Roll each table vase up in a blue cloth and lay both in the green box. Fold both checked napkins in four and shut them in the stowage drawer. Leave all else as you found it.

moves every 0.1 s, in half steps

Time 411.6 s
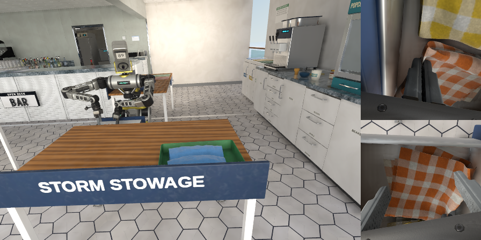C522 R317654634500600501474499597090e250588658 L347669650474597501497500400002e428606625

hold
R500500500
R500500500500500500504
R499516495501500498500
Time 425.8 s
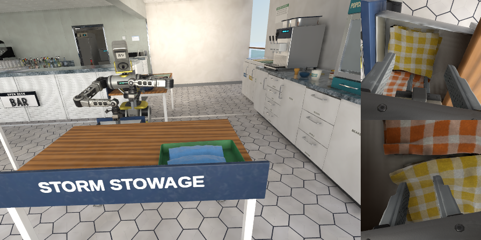C522 R360664626500600500494500600035e289600630 L398622630493600500496500400070e473575636

R501552498
R498546499
R497538501
R499530502
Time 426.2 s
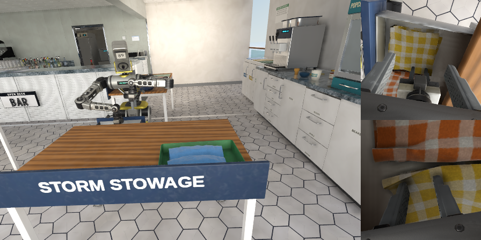C522 R360674625500600500494500600035e290605631 L398622630493600500496500400070e473575636

R500520500
R500514500
hold
hold
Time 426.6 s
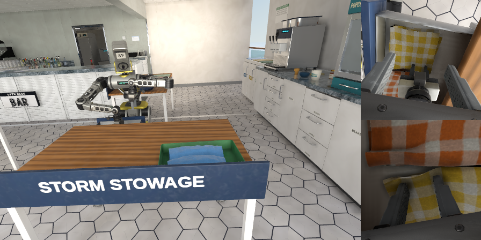C522 R360677626500600500494500600035e290607632 L398622630493600500496500400070e473575636

hold
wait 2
R498496499
R498490499
R500478500
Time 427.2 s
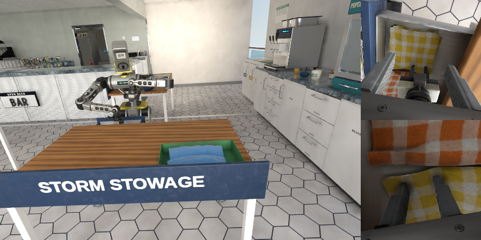C522 R360676625500600500494500600035e290606632 L398622630493600500496500400070e473575636

R500468500
R500458500
R499448502
R490440505497502501500
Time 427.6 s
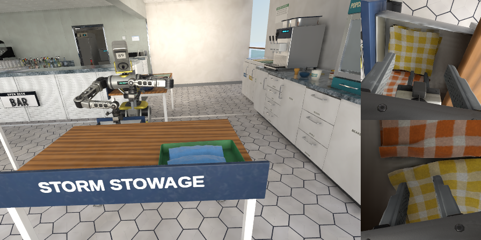C522 R360665626500600499495501600035e289602630 L398622630493600500496500400070e473575636

R480436509496502500500
R478432513494502499500
R476434513493504500500
R467440515488504500500e469462505
